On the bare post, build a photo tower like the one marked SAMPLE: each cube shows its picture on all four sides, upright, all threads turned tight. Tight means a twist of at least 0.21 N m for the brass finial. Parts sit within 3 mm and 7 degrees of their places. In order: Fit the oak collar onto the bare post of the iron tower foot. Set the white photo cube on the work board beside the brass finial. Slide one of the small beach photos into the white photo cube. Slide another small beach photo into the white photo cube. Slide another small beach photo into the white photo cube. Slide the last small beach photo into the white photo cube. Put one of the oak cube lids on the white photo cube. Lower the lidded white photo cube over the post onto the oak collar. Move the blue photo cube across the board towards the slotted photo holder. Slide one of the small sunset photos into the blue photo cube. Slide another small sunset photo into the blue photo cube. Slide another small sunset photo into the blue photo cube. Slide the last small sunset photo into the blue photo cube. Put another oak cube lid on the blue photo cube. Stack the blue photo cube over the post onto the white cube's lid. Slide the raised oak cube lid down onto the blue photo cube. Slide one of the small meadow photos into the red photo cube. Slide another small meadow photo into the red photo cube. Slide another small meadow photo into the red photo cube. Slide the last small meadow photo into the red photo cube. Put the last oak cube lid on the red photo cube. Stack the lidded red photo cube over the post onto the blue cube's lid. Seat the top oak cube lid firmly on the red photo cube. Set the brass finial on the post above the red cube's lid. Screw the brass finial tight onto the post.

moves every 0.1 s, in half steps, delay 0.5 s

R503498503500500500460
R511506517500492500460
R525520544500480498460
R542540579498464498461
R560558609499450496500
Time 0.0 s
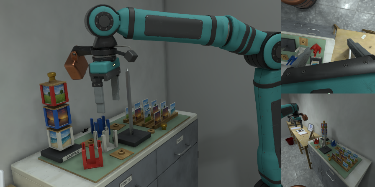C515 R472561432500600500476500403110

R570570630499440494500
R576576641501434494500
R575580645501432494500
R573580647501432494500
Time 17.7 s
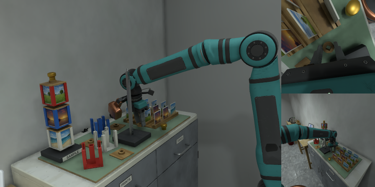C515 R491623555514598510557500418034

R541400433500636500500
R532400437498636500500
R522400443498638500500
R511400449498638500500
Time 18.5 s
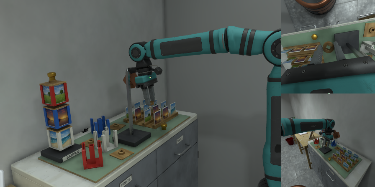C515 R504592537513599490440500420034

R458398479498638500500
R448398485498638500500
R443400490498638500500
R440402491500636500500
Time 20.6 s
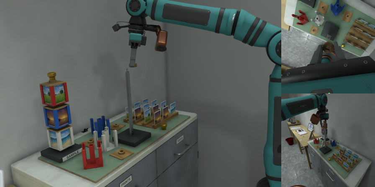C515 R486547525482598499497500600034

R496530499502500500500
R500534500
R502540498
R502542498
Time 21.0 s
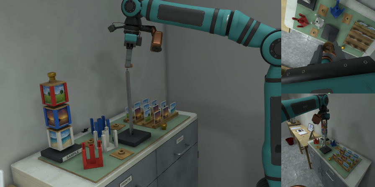C515 R481548526482598499498500600034

R502540498500500510500
R502534500500500520500
R502528500498500536500
R502526498498500547500
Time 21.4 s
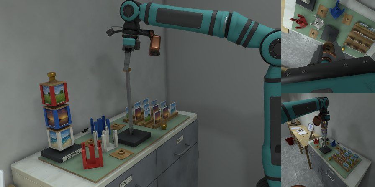C515 R480552527482598500498500600034

R502524498498500555500
R502524498500500557500
R502524498500500557500
R502524500500502557500
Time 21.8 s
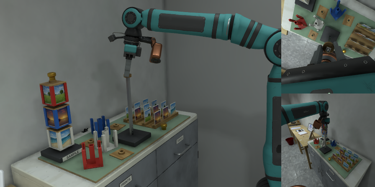C515 R479559527477597500498500600034

R502524498500502549500
R502526498499500541500
R502544498
R502568498500500510500
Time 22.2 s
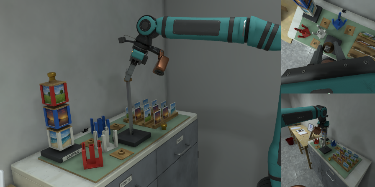C515 R479563527452588499498500600034

R502594498
R502610498
R502620498
R502622498
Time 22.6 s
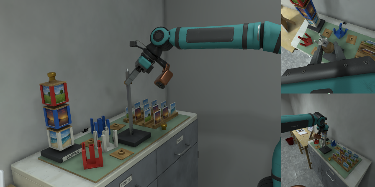C515 R479566527431573499498500600034

R502626498
R502624498
R504626499
R502624498
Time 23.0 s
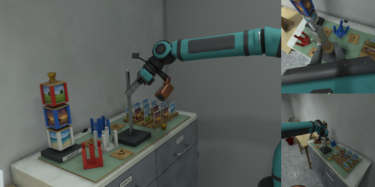C515 R479580527430571499498500600034

R504612499
R502594498
R502570498
R502550500
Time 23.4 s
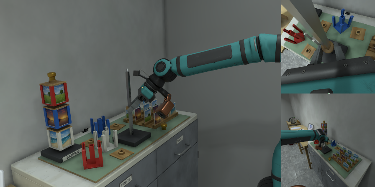C515 R479599527430571499498500600034

R502538500
R502530498
R502522498
R502512498500500500513
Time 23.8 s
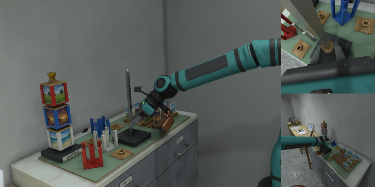C515 R479616527430571499498500600033

hold
hold
hold
hold
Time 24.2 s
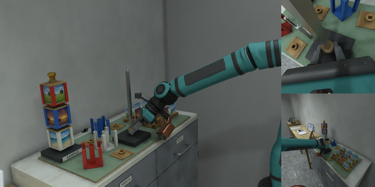C515 R479622527430571499498500600033

hold
R525472499500498498500
R546446494501496496500
R569410476501488484500
R579388456502478470497
R578374441505470458500
R573366434507466450497
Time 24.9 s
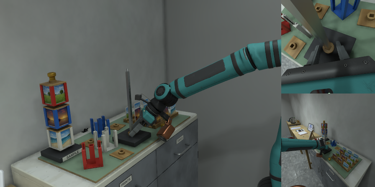C515 R479623527430571499498500600046

R561360435509462447500
R542356439512460443497
R516352446516460444500
R489352455518460445497
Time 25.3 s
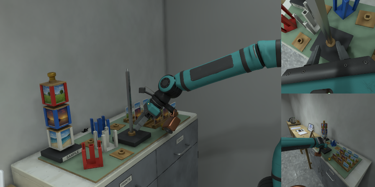C515 R487613524434575496493500600043

R459354465519462449500
R434360476521462451497
R407368486522464456500
R387378494523466460497
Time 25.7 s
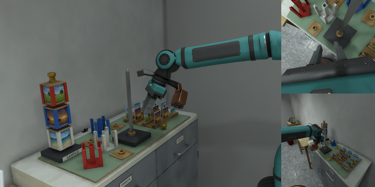C515 R497593514457589489475499597037

R369390501522468464500
R360406503522470466500
R360442505523472468500
R368486506523474470500
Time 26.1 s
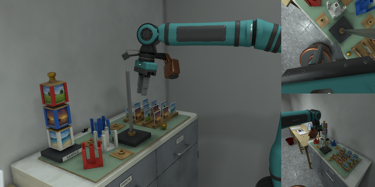C515 R493572509484599493456499590031

R392548506519480478500
R419604505514484483500
R451646502
R475668501
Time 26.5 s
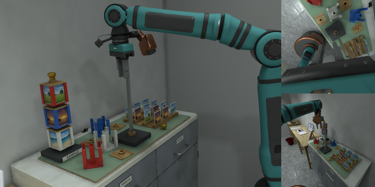C515 R475554508505600504441500581028

R490678500
R498680500
R502672500
R502656500
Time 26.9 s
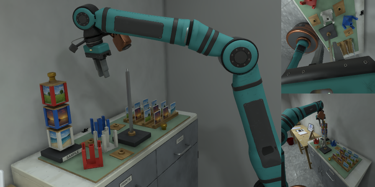C515 R457557509517597516432500574028

R502626500
R502594500
R502558500
hold
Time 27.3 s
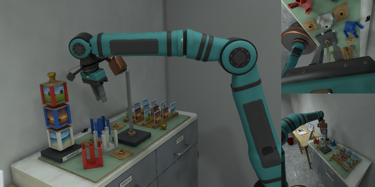C515 R454582509519597518431500572028

hold
hold
hold
R502518498
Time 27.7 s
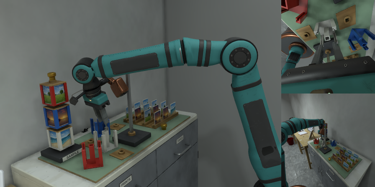C515 R454604509519597518431500572028

R502536498
R500548498
R500546498
R502532498
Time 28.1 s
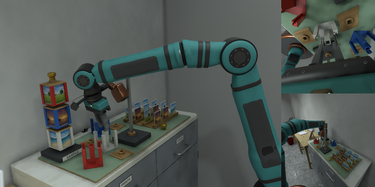C515 R454608510519597518431500572028

R502518498
hold
R502500500500500500472
hold
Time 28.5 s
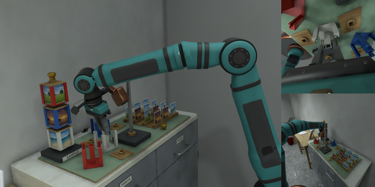C515 R454613509519597518431500572028

hold
hold
hold
hold
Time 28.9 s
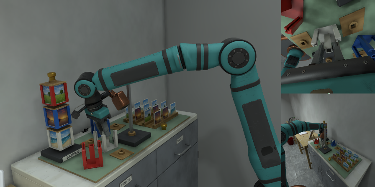C515 R454616509519597518431500572028

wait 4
R504462501
R504424501
R504374501
R502340500
R504320501
R508312500502498500500
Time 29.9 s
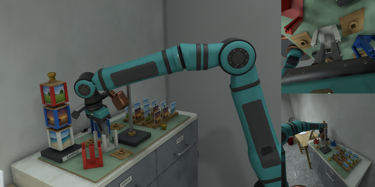C515 R454616509519597518431500572019

R527312500502494500500
R549318498500486500500
R585338496500476500500
R618362495500468500500
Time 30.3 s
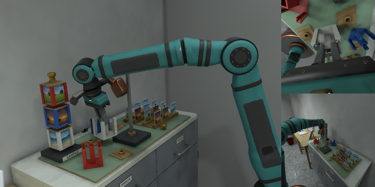C515 R454599509519597518431500572019

R649402493500458500500
R670436491500452500500
R681468494500448500500
R685486497500444500500
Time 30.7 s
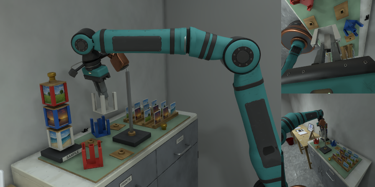C515 R458572509518597519428500569019

R686502503500440500500
R680514510500434500500
R664534527500426500500
R640554544502420500500
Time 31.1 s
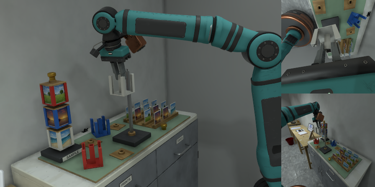C515 R479557508513597522415500553019

R588580568502418500500
R534604587502420500500
R490624596502420500500
R465638599502420500500
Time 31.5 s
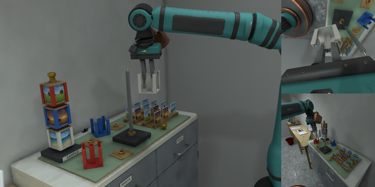C515 R506557509506597525403500523019

R454646592502420500500
R453650586502420500500
R453648574502424500500
R458638563502430502500
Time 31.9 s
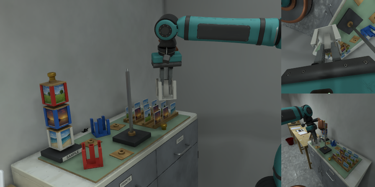C515 R519569519495597525402500482019

R465614550502442502500
R474588537500454502500
R483554523
hold
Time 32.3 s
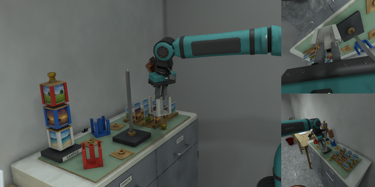C515 R513591533486597521418500443019

hold
R500500500502498500500
hold
hold
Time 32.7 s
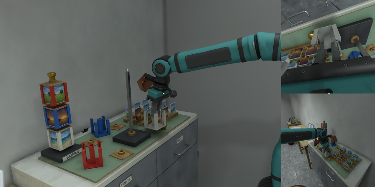C515 R507609540480597516439500421019

hold
R502516498
R503534497
R503536497
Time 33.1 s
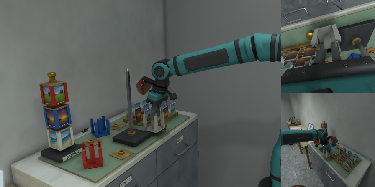C515 R506611541479597515442500419019

R502524498500500500510
R502508498500500500508
hold
hold
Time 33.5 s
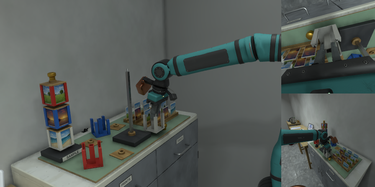C515 R506612541479597515442500419019

hold
hold
R500466500
R500432500
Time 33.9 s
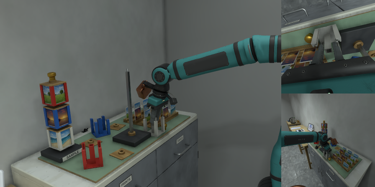C515 R507616541479597515442500419027

R502394500
R501378506498496500493
R498392526497484495500
R495420552494468491500
R489462588491446484500
R487494618490430479500
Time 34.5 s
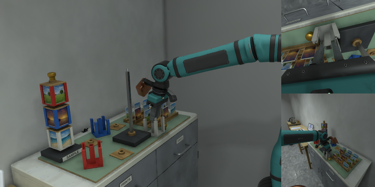C515 R506612541479597515442500419027

R485516638491418474500
R487524648494414472500
R488528653496412471500
R489528655500410469500
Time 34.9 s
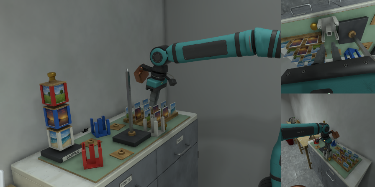C515 R506596545480597512449500414020

R489528657504410470500
R487526657508410471500
R486526659510410472500
R484526658514412472500
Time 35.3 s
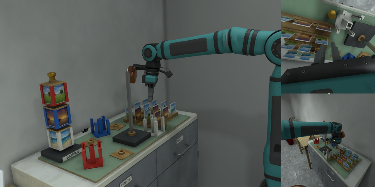C515 R503598565491600502488500401020

R484524650516418475500
R485520636517424479500
R489514610516438485500
R491510582513454488500
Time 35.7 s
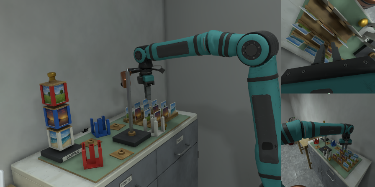C515 R501602589505600502534500406020

R493504550509472494500
hold
hold
hold
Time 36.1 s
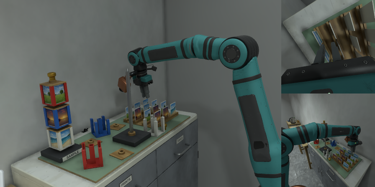C515 R498606611514598514570500429020

R502498498
hold
hold
hold
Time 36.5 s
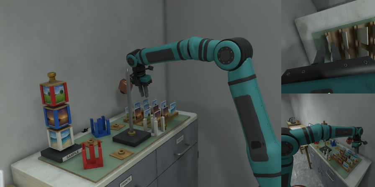C515 R497608620515597521581500441020

R501496496
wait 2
R501516496
R503534495
R503548495
R503546497
R501532496
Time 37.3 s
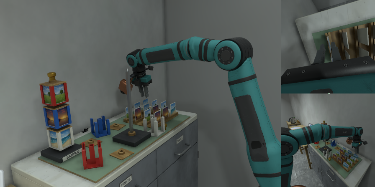C515 R497608620515597521581500441020

R500516498
hold
R502500498500500500480
hold
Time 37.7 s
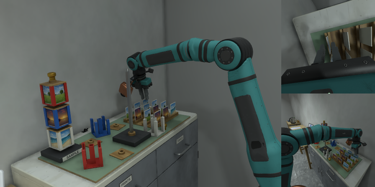C515 R497613620515597521581500441020

hold
hold
hold
hold
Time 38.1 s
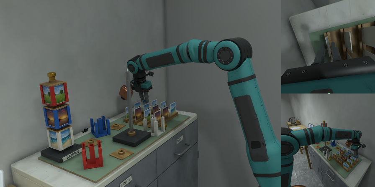C515 R497616620515597521581500441020

R501460496
R501422494500504500500
R503380478500522500500
R507364459500546500500
R509386428500580500500
R510422404500610500500
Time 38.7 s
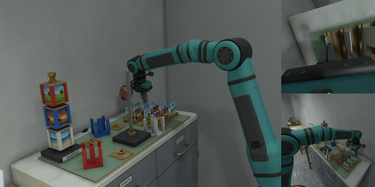C515 R497616620515597521581500441001

R512458386500632500500
R512482376500644500500
R511492371500648498500
R510496369500648500500
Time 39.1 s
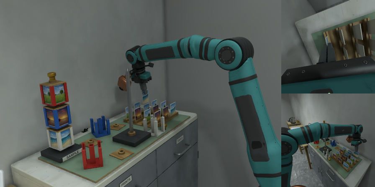C515 R498600617517597519573500432001

R507496371498648500500
R505496370498648500500
R503496372498650500500
R503496372498650500500
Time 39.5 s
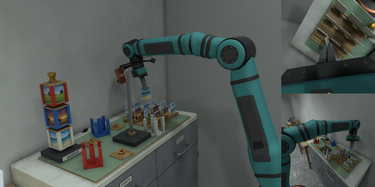C515 R499594600525597504516500401001

R500496375500650500500
R500496377498650500500
R499496381500648500500
R500498385498642500500
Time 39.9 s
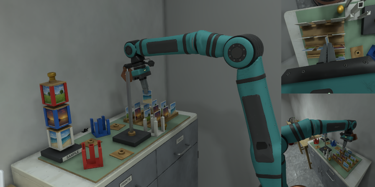C515 R500594581521597486443500418001

R501498398500628500500
R502500416498606502500
R500510443500576502500
R500522463500546502500
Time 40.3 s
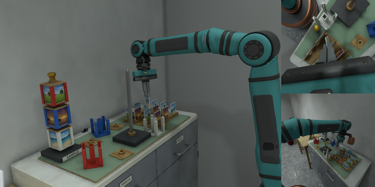C515 R500593563505597475402500482001

R500522482500524500500
hold
hold
R502500498
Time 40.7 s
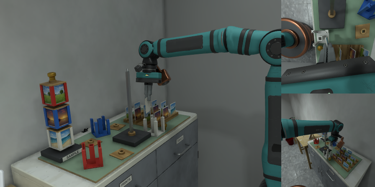C515 R500594548489597477411500545001

hold
hold
hold
R502500498
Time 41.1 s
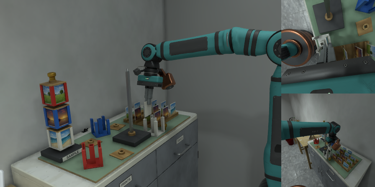C515 R500597545485597479419500558001

R502502500
R502508500
R502514500
R502514498
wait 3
